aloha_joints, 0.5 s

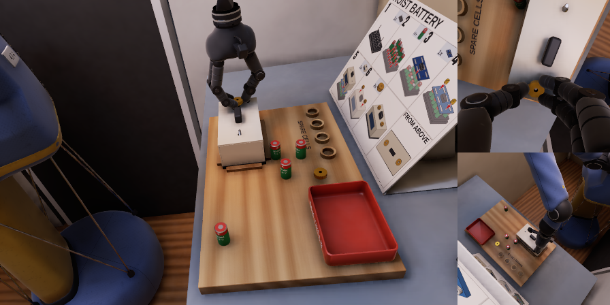R joints -26 131 20 124 -59 22 -18, 598 -435 121, 0 0 -100, -97 25 0, 13, tips 0 -18 176, 15 17 177, -15 18 177. Torso joints 538. Base. Camera 287 -1038 515, 30 71 -64, 86 -50 -15
[-0.459, 2.285, 0.351, 2.169, -1.029, 0.387, -0.318, 0.09, 0.000, -0.018, 0.176, 0.015, 0.017, 0.177, -0.015, 0.018, 0.177, 0.538, 0.000, 0.000, 0.000]

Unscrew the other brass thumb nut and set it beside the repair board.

[-0.431, 2.339, 0.286, 2.179, -0.947, 0.399, -1.274, 0.00, 0.000, -0.013, 0.174, 0.015, 0.014, 0.176, -0.015, 0.015, 0.176, 0.538, 0.000, 0.000, 0.000]
